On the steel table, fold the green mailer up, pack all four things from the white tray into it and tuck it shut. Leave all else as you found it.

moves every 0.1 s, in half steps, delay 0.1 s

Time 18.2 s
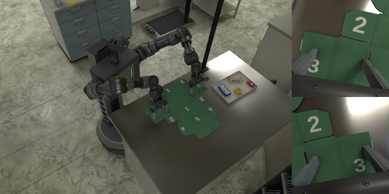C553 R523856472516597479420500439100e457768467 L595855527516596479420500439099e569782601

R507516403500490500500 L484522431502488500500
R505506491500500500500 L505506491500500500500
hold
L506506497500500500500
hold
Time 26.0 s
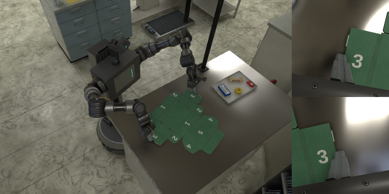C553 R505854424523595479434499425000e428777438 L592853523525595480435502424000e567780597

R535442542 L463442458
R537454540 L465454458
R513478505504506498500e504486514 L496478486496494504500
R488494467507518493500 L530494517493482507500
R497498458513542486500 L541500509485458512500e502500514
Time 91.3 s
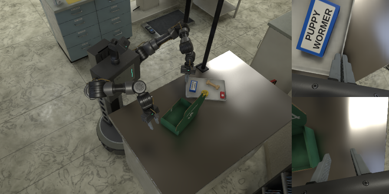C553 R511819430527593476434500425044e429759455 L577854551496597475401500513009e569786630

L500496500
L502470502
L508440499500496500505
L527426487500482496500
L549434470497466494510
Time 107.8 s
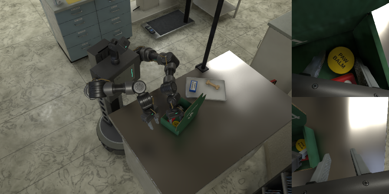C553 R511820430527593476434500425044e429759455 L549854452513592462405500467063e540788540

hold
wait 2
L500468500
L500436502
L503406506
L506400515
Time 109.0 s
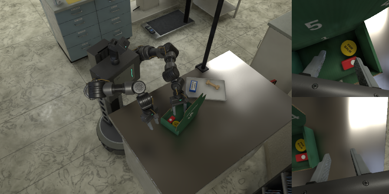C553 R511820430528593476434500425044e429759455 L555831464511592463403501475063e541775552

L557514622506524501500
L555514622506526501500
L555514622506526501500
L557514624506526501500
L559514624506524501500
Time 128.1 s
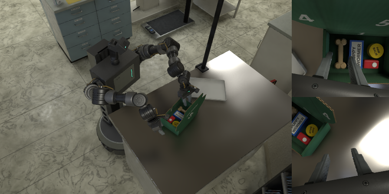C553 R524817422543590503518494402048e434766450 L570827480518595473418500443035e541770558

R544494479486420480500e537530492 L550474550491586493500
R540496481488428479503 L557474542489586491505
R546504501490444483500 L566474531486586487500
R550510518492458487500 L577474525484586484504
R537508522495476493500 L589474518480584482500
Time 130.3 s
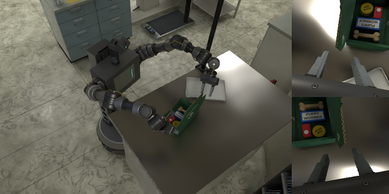C553 R539818422549584524573475437051e448776449 L599817489484584448427525564051e557776574

R498498500
hold
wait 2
R516506516500500500497 L482508480500500500494
R528512531500500500483 L465516462500500500472
R528514533502500502500 L468516468502500502500
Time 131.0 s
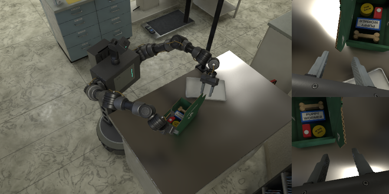C553 R539818422550584524573475437051e448776449 L597818488484584448427525563051e557776573

R514508520502500502475 L483506490502500504464
R504502514502500502500 L488502503502500504500
R497500508502500502480 L489500509502498504500
R495500507502500504500 L485502512498484504500
R493500505502502502500 L482504514495470505500e521492562
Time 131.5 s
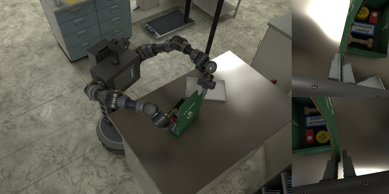C553 R543820428548584525573477436004e451777450 L592820485482585450426522564002e556775572

R489502511502516500500 L478506517491456507500
R482502520505532495500 L478504515491450507500
R480504522507544493500 L477504511489446507500
R484504520509552493500 L476504503489446509500
R490504519511554493500 L476504501489444509500
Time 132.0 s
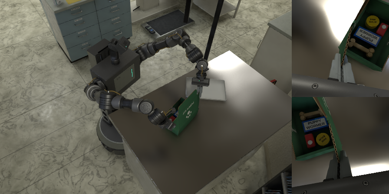C553 R540821431553583518560478423002e441774446 L587821488499581441407521530002e561774588

R492504521511554493500 L478502501489446509500
R495502523511554491500 L478502499489446507500
R495502523511556493500 L477502497489446507500
R499504522511556493500 L477504493489446507500
R501504522511554493500 L479504490491446507500
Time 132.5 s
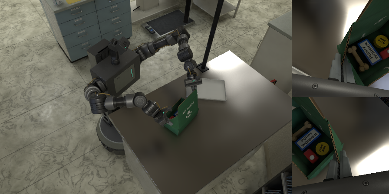C553 R538822436563577496514483403002e430774441 L582822488523576439403514480002e562773592

R503504522511554493500 L479504488491446507500e467474456
R505504524511556493500 L480502488491446507500
R507502523511556493500 L482502486491446507500
R509502523511556495500 L484502486491446505500
R512502521511554495500 L484506488486452502500
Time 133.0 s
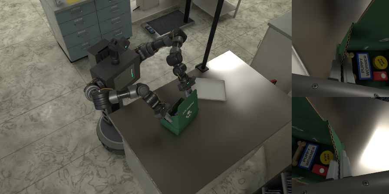C553 R538822442561574471465492407002e436770447 L576822486545574449423504437002e554768581

R512502521509554493500e560482561 L483512492481460492500
R508504519507548489500e549486555 L484520502475480479500
R504508520500540484500 L485528512472496469500e496498496
R494518519489522477500 L486536516473506463500e487492495
R486526516479504472500e499492508 L488542516477508462500e477492478
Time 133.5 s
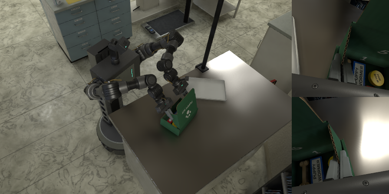C553 R540824446552569449429502430003e449766460 L572824485564559451442495419002e548766573

R481532510472494471500e495488513 L489542511482508466500e477504460
R481532506470492471500e512494519 L493538509487508471500e482514452
R487528508471492473500e529504523 L499528506494506483500e490512463
R491526507471492477500e538506534
R495516507480494486500e530502531 L504510502
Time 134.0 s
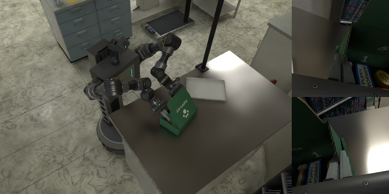C553 R536831449567540438431504428002e451766463 L570831488573528437435498424002e543767565

R498504502e516500520
hold
hold
hold
R500502500500498498518
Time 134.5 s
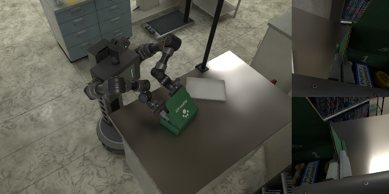C553 R536833450571531437433501426002e455766467 L570832488573528438435499424002e543767564

hold
hold
hold
hold
hold
R489494509498492500500
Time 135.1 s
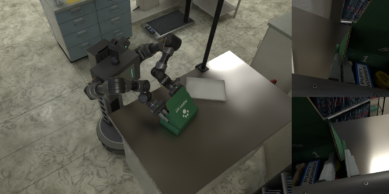C553 R536833450572531437434502425020e455766467 L570832488573529438435499424002e543767565

R467484528498478500500
R452480538498462500504
R452482536498454502500
R458476519510470501506
R463462496530504500500
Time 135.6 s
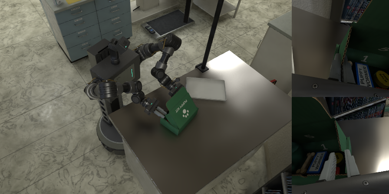C553 R528830456583531454452500412022e440765455 L570832489573529438435499424002e543767565

R468454484545532503503e448448534
R470450481551546504500e457444549
R468452482551548506503e460458539
R463452478553548506500e461470527
R467454478553546504500e468478518
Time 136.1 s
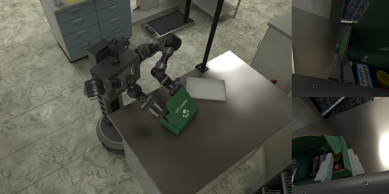C553 R519819453572549450433528431032e424757457 L570832489573529438435499424002e543767565

R474454481553546504500e478484515
R485458490553544504505e496490515
R498458496555544502500e510492517
R517460504554544498503
R534462512554544496500
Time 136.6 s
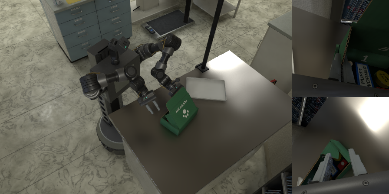C553 R513807450551573455414547480037e420753461 L570832488573529438435499424002e543767565

R551464520554544494500e560498533
R563464525555542491500e567500542
R576464531555542491505e582508547
R585466540553542492500e593514556
R597474555543534491500e601518571
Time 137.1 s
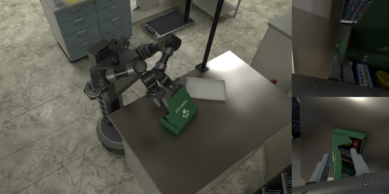C553 R526798455542588477420548537045e436753470 L570832488573529438435499424002e543767565

R603488574527522493500e602526583
R598504583514510496500
R590520582
R560532561
R518542536
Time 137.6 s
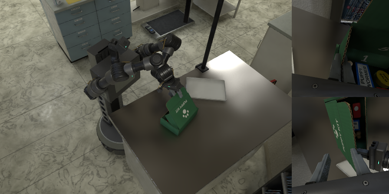C553 R550796473542590490430539560045e461760490 L570832488573529438435499424002e543767565

R490546517
R481550510
R489554505502500500500
R498556502502500502500
R505556495502500504500
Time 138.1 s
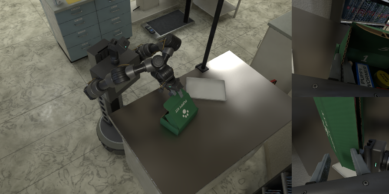C553 R551807479543590490431540561045e460762482 L570833488573529438435499424002e543767564

R513554488502498504500
R518548484505498505500
R520540482507500505500
R524538479505500505483
R527538477
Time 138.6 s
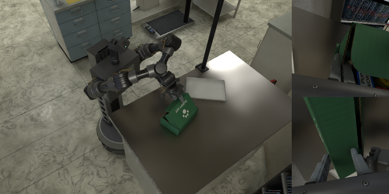C553 R553818477540591494430535562046e464767478 L570833489573529438435499424002e543767564

R522528479
R513518486500500502500
hold
hold
hold
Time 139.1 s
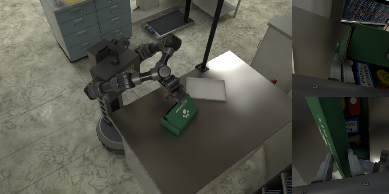C553 R557821474539592494429534562031e468771479 L570833489573530438435499424002e543767564

hold
hold
L498496500500500500518
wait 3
L502504498
hold
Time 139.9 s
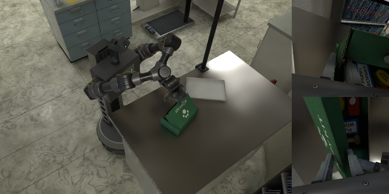C553 R557822474539592494429534562031e468771479 L570832489573529438435499424020e543767565

L489498509500508500500
L469488528502524500500
L457482541502538500504
L457482543502548500500
R498512500493500495500 L477484547509546507500e606554683
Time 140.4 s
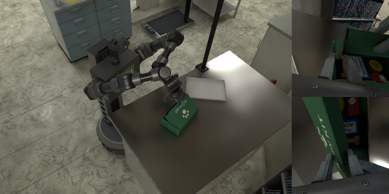C553 R557822474538592495429533562030e468771479 L563830494561530426423500437024e549766576

R491524507484500484500 L509478559522540518500e589566709
R485532512477500475497 L526470567533538524500e556564699
R481532512474500469500 L530466571538538528500e527556664
R481534510476500471505 L530474571539538528500e507538614
R483536512479500472500e479498476 L530488569541540523500e500522568
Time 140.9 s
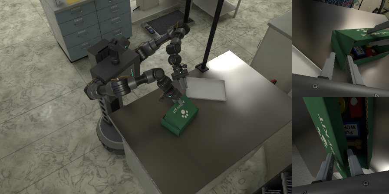C553 R555828476555581480438556555027e461770468 L567823510527555421406496466024e566779620

R482532514493498491518 L526514563542542515500
R478520517516498520500 L520540554541544505500
R478512517535500542535 L517562544540544495497
R480510516540500548500 L518578536539544489500
R480516516535500538514 L513566525529534491500
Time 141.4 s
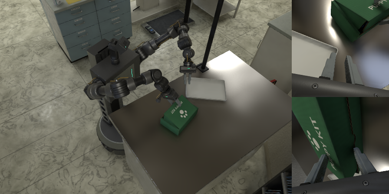C553 R550834480547587487433545559065e459771465 L573831524497581441400497501021e567782628

R482528516523500525500 L505536511515518494500
R485538512514500514500 L500508504506506497500
R491538507
R496526502
hold
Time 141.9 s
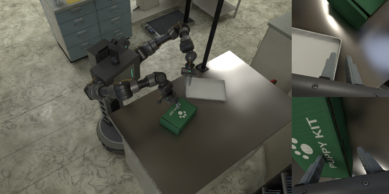C553 R546841483533594500427525564073e464775465 L574838527493587451401500513021e567782623

R498504500
hold
hold
hold
R500466500 L498538498500498500500e508512501
R496432496500500502507 L496574496e518528498
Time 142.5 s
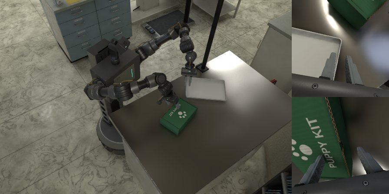C553 R546842483532595500427525564073e464776465 L574838527494587451401500512021e567782623

R479418478498500500500 L496584498500498500500e522536497
R459430457498500498512 L498566500500498500490e518532498
R439450431496500496500 L498536500e510518501
R430470418496502496505e425476448 L498512496500500500479e502506502
R423480412496502498500e421484445 L498500498
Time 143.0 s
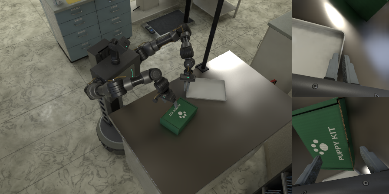C553 R538825473534594498427527563090e455768464 L574854526494587451401500511005e571788623

R425482414496500498505e416484451 L502500500
R428482416496500498500e416486457 L520500496500494500500
R427482414494500499506 L539502487500488500500
R425482412494502499500 L554502482500482500500
R430484418496502498500 L564502478500480498500
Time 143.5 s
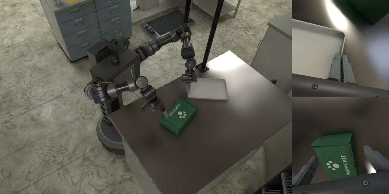C553 R519821451535593494428532562101e434764452 L578854525496587450400499506003e572788622

R456490449498500498500 L574502477500478500500
R484496482 L580502479500476500500
L588502478500474500500
L590502477500474500500
L590502477500474500500
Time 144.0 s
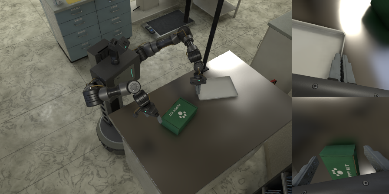C553 R511819443537593492429533562101e424765447 L598854519506587451401500486003e573789613

L592502475500474498500e500502450
L592502477500474498500
L592502479500474498500
L586502482500476498500
L582502482500478498500e503524437
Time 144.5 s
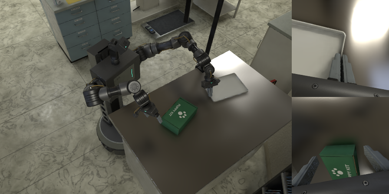C553 R511819442536593492429533562101e424765447 L621854513517587454406500465003e574791600

L577502483500480500500e500528436
L571502486500482500500
L563502489500484500500
L551502490500486498500
L532502494500492498500
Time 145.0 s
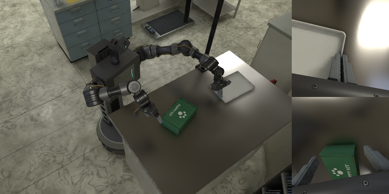C553 R511819442536593492429533562101e424765447 L638854510524587457413500451003e573796582

hold
hold
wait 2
L500502500500500500518
hold
hold
